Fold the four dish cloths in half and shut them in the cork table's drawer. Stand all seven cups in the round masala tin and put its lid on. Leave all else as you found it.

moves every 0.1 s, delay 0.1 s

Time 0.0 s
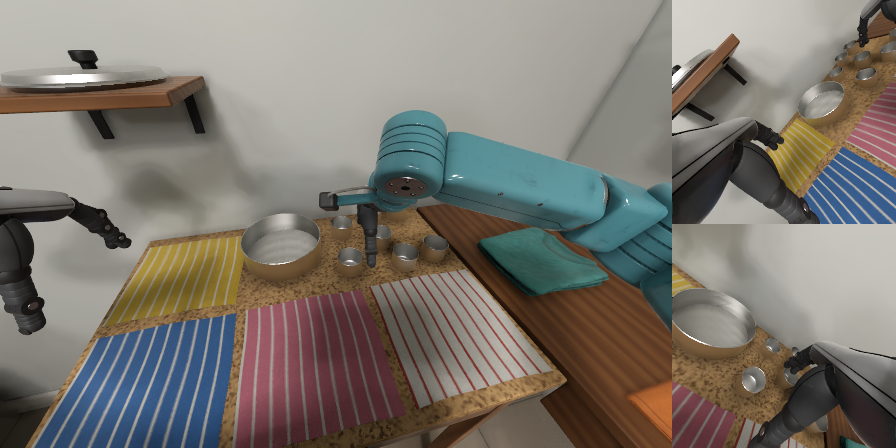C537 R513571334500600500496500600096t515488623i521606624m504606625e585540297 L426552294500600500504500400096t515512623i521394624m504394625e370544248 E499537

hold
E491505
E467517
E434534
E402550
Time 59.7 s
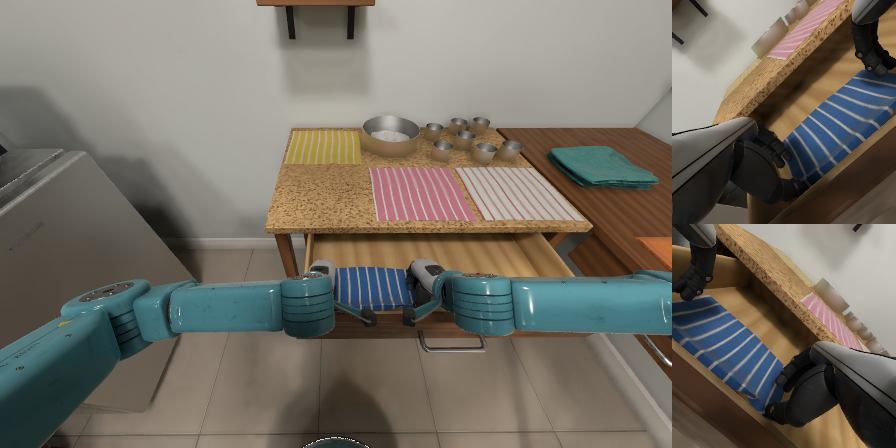C547 R543620312500600501498499600028t515525625i521568626m504568626e615559275 L494620310500600501503501400028t515475624i521432626m504432625e422584282 E500547

R498482503t500498500i500503500m500503500 L498483503t500502500i500497500m500497500e499490507
R496478507 L496478507
R494476509t500496500i500504500m500504500 L494476510t500504500i500496500m500496500
R493475510 L493475510
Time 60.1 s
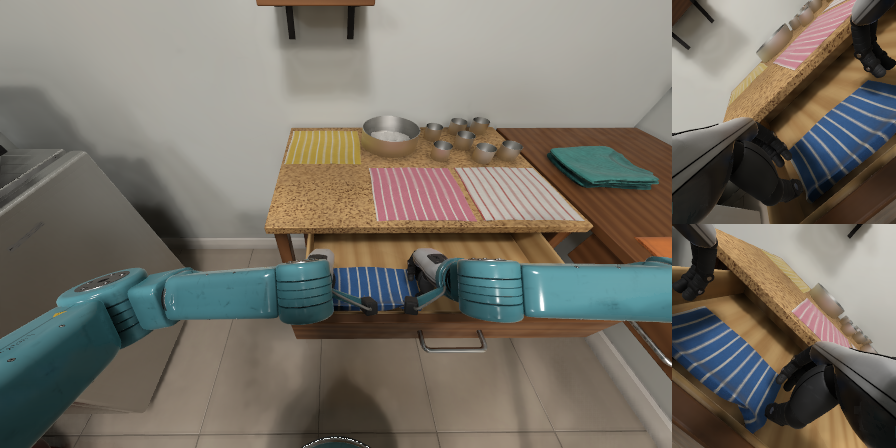C547 R542613313500600501498499600031t515524625i521570626m504570626e615557276 L493613312500600501503501400031t515476624i521430626m504430625e422581284 E500547

R493474511t500496500i500503500m500503500 L493475510t500505500i500496500m500496500
R493474511t500497500i500503500m500503500 L493474510
R492477511t501496500i500503500m500503500e493485511 L493477511t500504500i500496500m500496500
R491481512i500503500m500503500 L491481513
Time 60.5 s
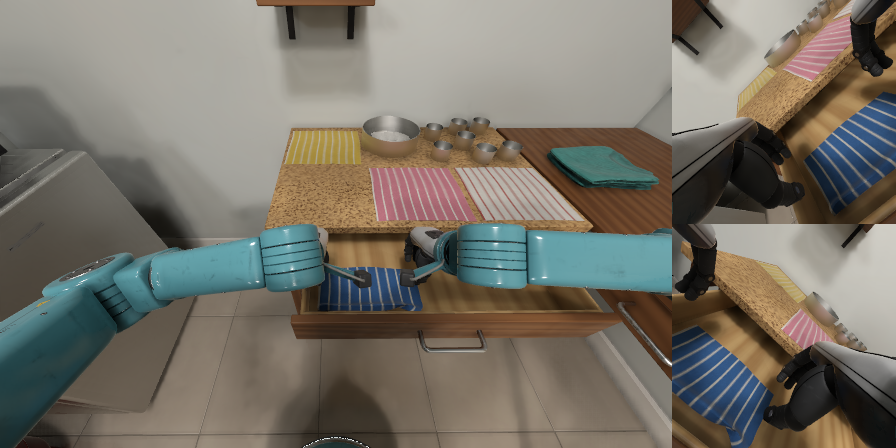C547 R539602318500600501498499600038t515520625i521574626m504574626e612552280 L490602316500600501503501400040t515481624i521426626m504426625e420576287 E500547

R491484513t500497500i500503500m500503500 L490483514t500504500i500496500m500496500
R491484514t500497500i500503500m500503500 L490484514
R490484514t500496500i500503500m500503500 L490485513t501504500i500497500m500497500e491487503
R490484514i500503500m500503500 L490485514m500498500
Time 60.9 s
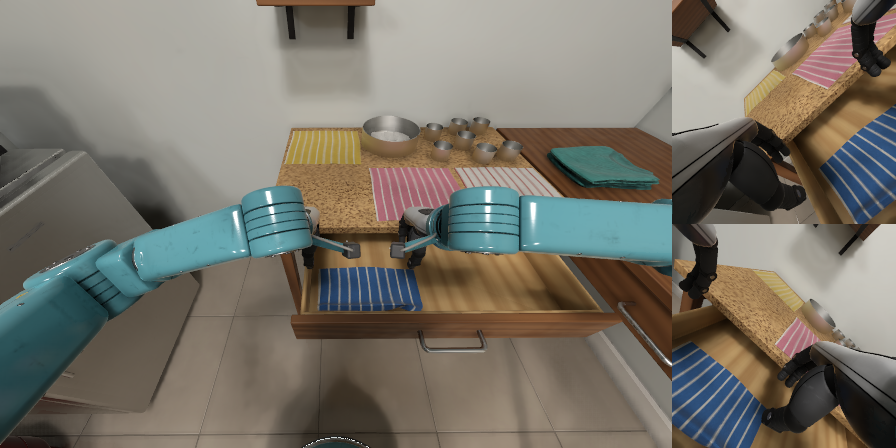C547 R535595323500600501498499600045t515517625i521577626m504577626e608547285 L486595322500600501503501400048t515484624i521422626m504422625e418571288 E500547

R492488510 L493488511
R496494505 L497494505
hold
hold
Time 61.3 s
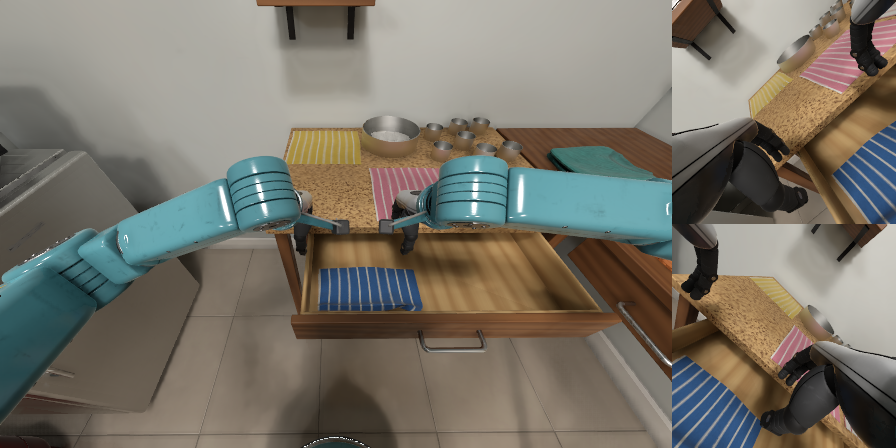C547 R532590327500600501498499600051t515514625i521580626m504580626e605545288 L483590326500600501503501400052t515487624i521420626m504420625e416567289 E500547

R500500500 L500499500
R500494500501500500500e499512497 L500494500e505506495
R500485499e495519492 L500484499501500500500e512509488
R500477499e492517489 L500478498e515505484
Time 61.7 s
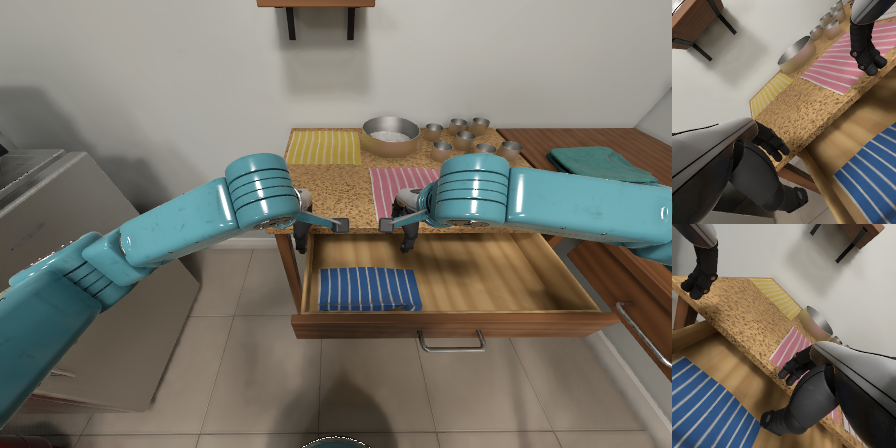C547 R532589328500600502498498600051t515514625i521580626m504580626e604552287 L483589327500600502503502400052t515487624i521420626m504420625e418572288 E500547

R500475499e489512489 L500476499e516500483
R500479500e488511488 L500479501e516499483
R500486501e487511487 L500485501e516500483
Re487517490 Le515507485
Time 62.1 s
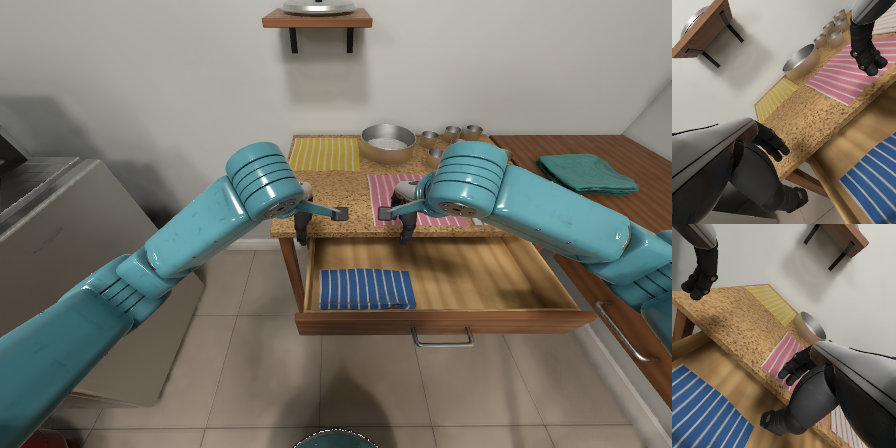C547 R532589333500600502498498600051t515514625i521580626m504580626e600564288 L483589332500600502503502400052t515487624i521420626m504420625e423580288 E500547

L500500501500500500500
R500502501e496508499 L500502501
R500499501500500500500 L500499501500500500500
hold
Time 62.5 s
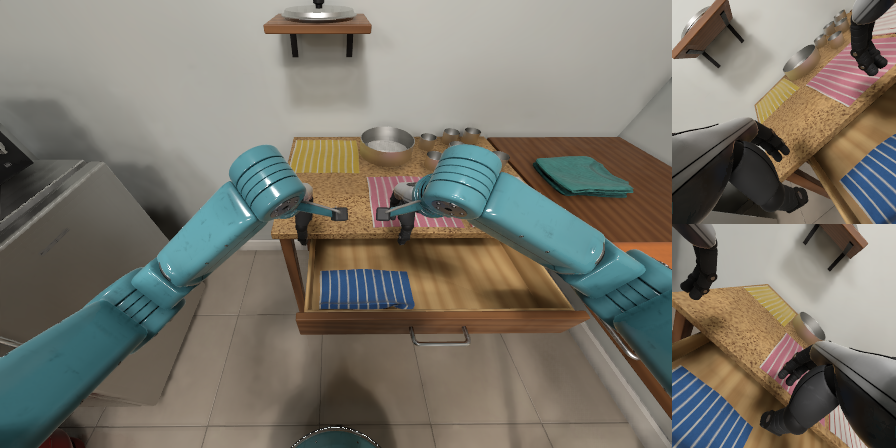C547 R532591334500600502498498600051t515514625i521580626m504580626e597571286 L483591333500600502503502400052t515487624i521420626m504420625e427584285 E500547

hold
L500500500 B505501500
R500500500 B516503500
B529505500
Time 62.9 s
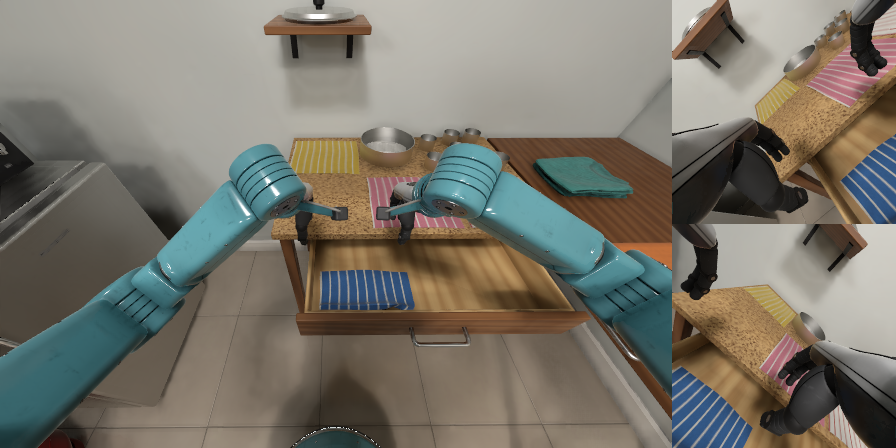C546 R532590334500600502498498600051t515514625i521580626m504580626e597571286 L483590333500600502503502400052t515487624i521420626m504420625e427584285 E500547

B541506500
B550508501
B557509501
B560510500
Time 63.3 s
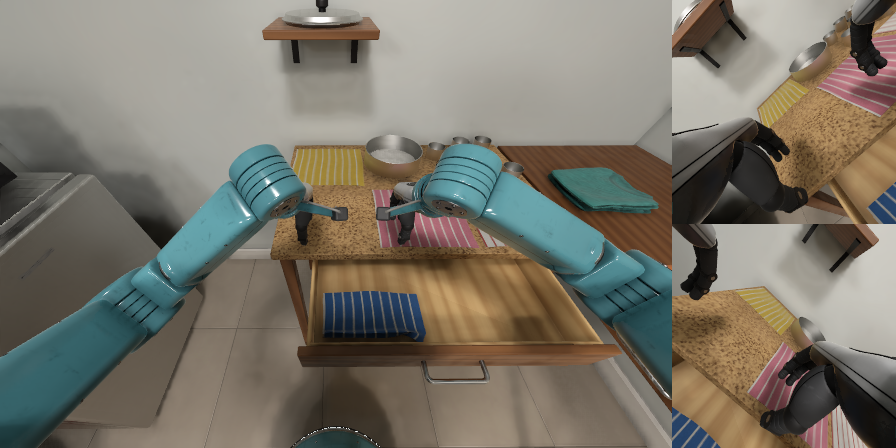C547 R532591334500600502498498600051t515514625i521580626m504580626e597571283 L483591333500600502503502400052t515487624i521420626m504420625e427584282 E500547

B561510500
B558509500
B553508501
B544507501
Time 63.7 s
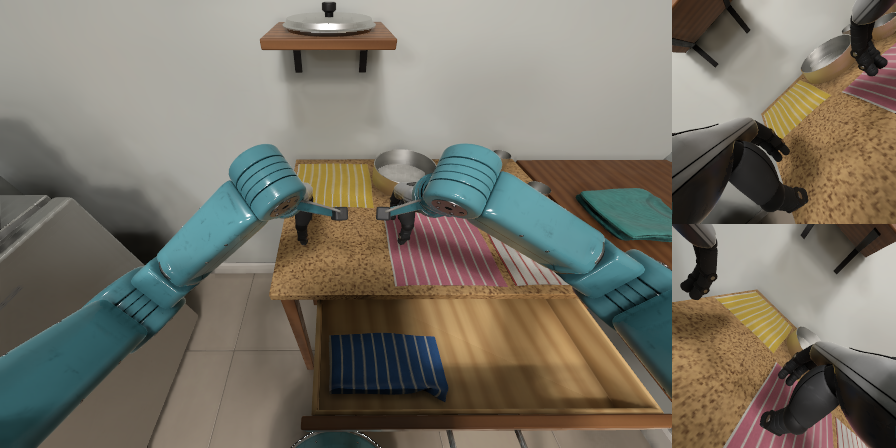C547 R532591334500600501498499600051t515514625i521580626m504580626e597571286 L483591332500600501503501400052t515487624i521420626m504420625e427584285 E500547

B534506500
B522504500
B509501500
hold
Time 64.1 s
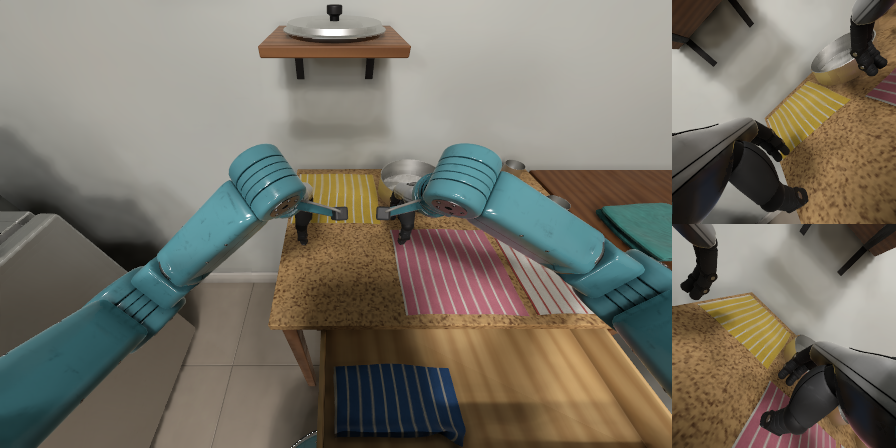C547 R532591334500600501498499600051t515514625i521580626m504580626e597571285 L483591332500600501503501400052t515487624i521420626m504420625e427584284 E500547

hold
hold
hold
hold
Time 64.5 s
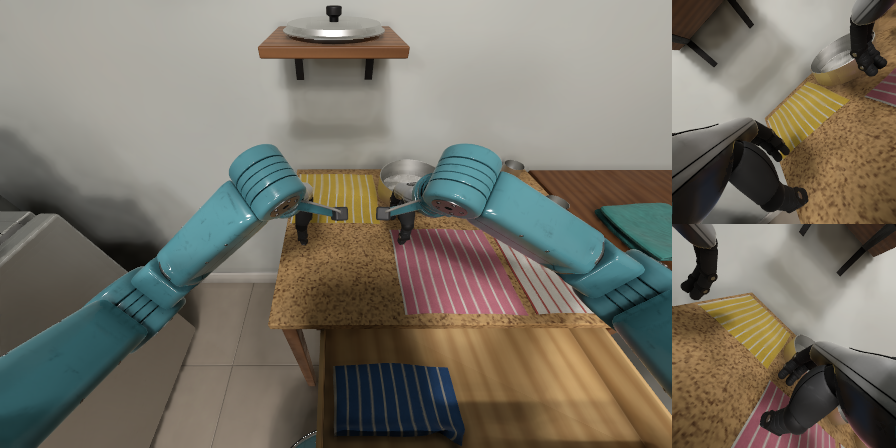C547 R532591334500600502498498600051t515514625i521580626m504580626e597571286 L483591333500600502503502400052t515487624i521420626m504420625e427584285 E500547

hold
R496504513t500499500i500501500m500501500 L496504514t500501500i500499500m500499500
R491509527t500498500i500502500m500502500 L492509527t500502500i500498500m500498500
R488511534 L490511534
R489510533t500498500i500502500 L490510533i500498500m500498500
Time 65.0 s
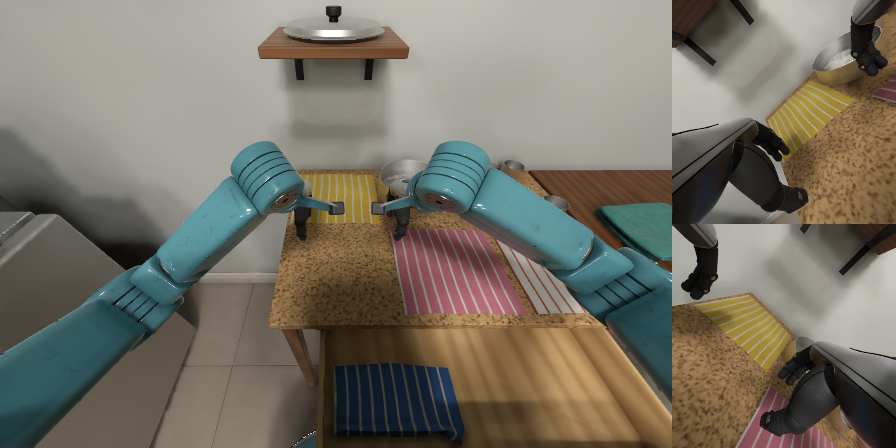C547 R530592339500600501498499600053t515513625i521581626m504581626e594571288 L481592338500600501503501400053t515487624i521420626m504419625e426583285 E500547

R490509532 L491509532t500501500
R490510533t500498500i500502500m500501500 L491510532t500502500i500498500
R490510533 L492510533m500499500
R491510532 L493510533t500501500
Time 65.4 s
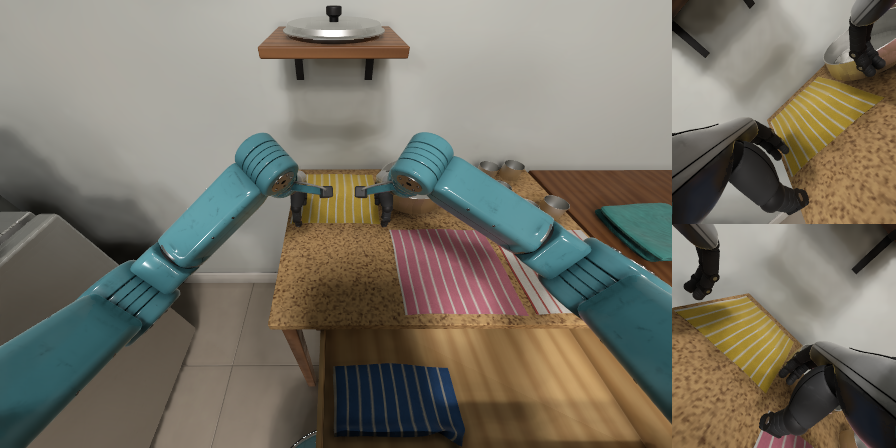C547 R525597355500600501498499600057t515511625i521583626m504582626e584570293 L476597354500600501503501400057t515489624i521417626m504417625e426580287 E500547

R494510532 L495510531
R496510531 L496510531
R498510531e484492508 L498510531
R499510531 L500510531
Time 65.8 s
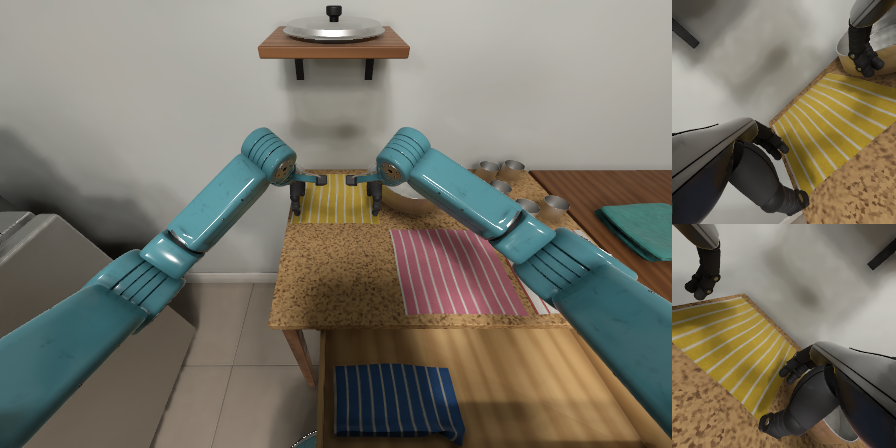C547 R522601367500600501498499600058t515510625i521584626m504583626e577569295 L474601366500600501503501400058t515490624i521417626m504417625e428578289 E500547

R500510531 L500510530
R499510530 L500510530
R499509528 L500510528
R500509525 L501509525
